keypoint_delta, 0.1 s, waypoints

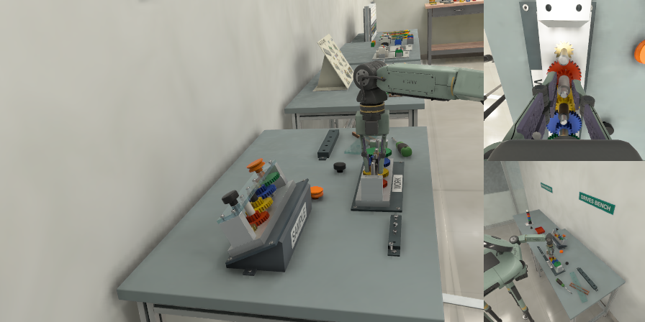R 307 486 1284, 0 100 0, -95 0 31, 23. Base. Camera 568, -4 32 95, 99 11 0

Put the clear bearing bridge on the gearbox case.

R500499499505501499495500501 B500500500
